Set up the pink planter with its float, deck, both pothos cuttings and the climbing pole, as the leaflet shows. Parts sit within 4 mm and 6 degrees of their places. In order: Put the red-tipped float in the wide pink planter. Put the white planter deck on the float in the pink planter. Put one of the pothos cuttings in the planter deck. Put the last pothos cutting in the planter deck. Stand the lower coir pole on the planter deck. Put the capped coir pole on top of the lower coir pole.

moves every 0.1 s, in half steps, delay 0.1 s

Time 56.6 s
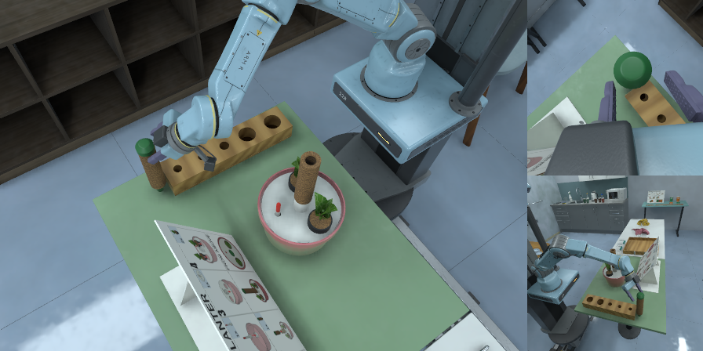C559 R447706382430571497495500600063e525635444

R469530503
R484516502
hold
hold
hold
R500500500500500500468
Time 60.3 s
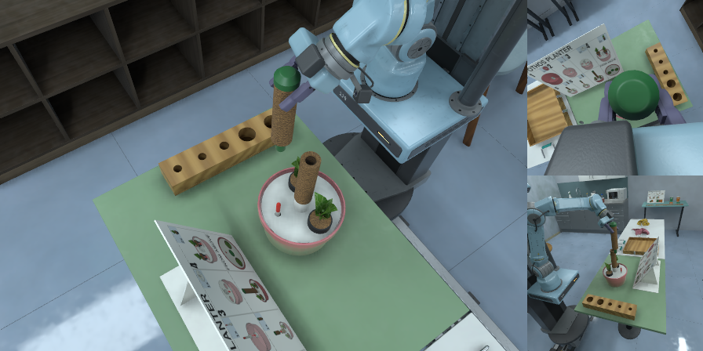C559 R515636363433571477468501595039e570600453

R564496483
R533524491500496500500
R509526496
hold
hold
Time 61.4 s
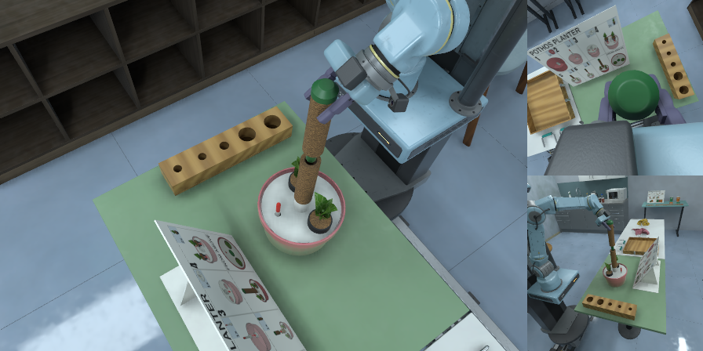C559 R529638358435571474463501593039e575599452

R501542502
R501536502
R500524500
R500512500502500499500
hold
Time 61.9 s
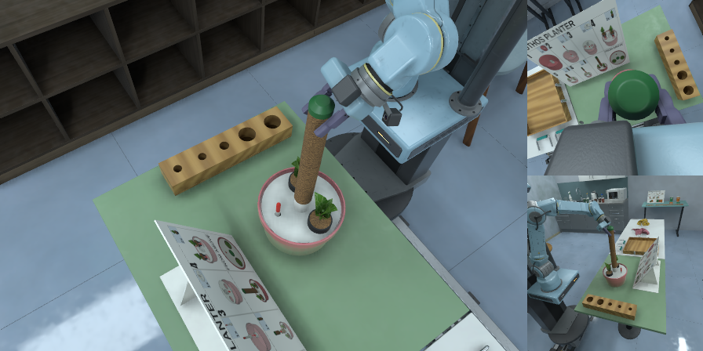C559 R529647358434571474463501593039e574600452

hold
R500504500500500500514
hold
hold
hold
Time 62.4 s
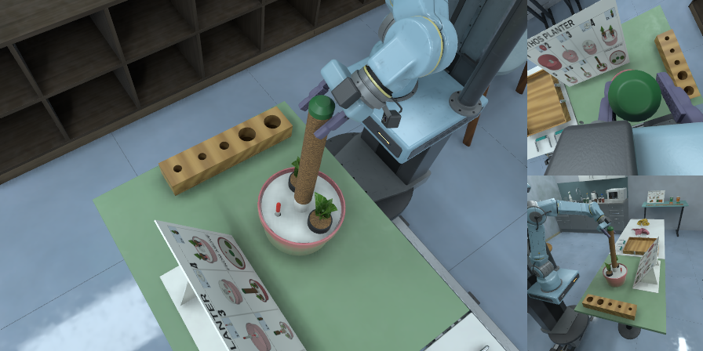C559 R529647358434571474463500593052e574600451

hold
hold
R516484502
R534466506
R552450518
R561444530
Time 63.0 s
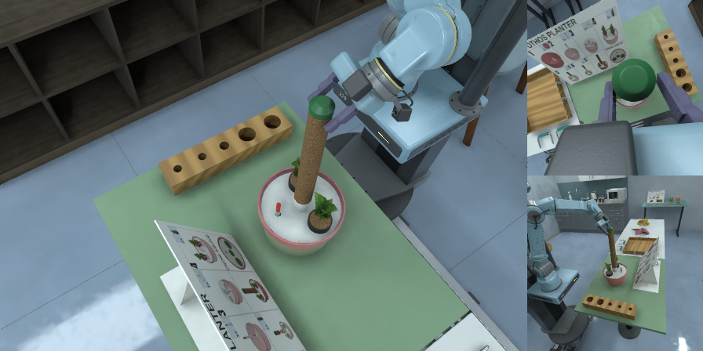C559 R534642359434571474463501593053e577599453

R564450548
R557464559
R544476553
R532484537
R514494518
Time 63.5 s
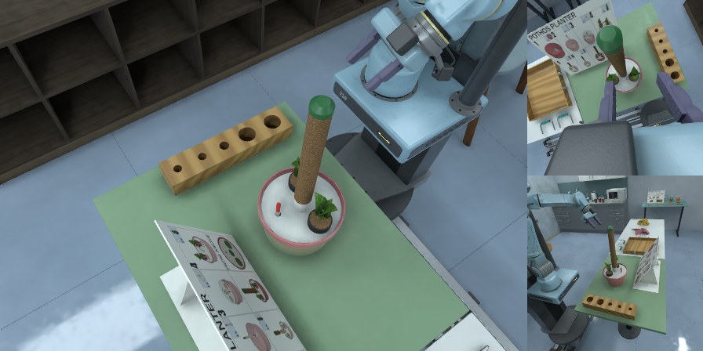C559 R548632371434570473463501593053e598594464

R503498507
hold
hold
hold
hold
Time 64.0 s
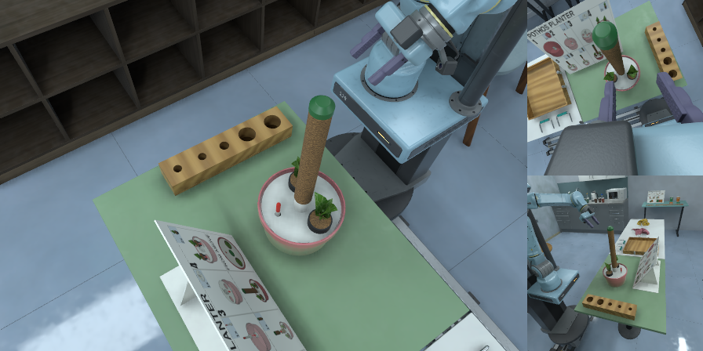C559 R550631373434571474463500593053e602594466

hold
hold
hold
hold
hold
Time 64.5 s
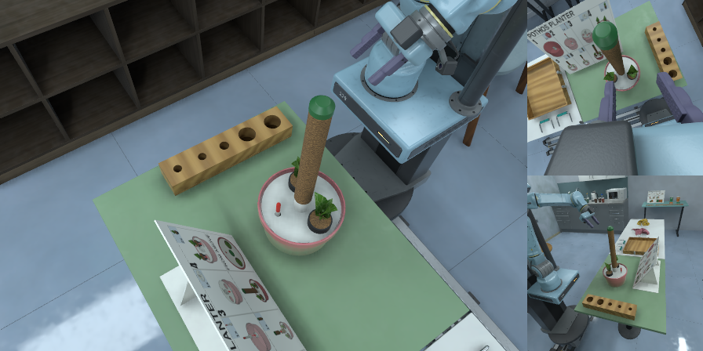C559 R550631373434571474463500593053e602594466

done
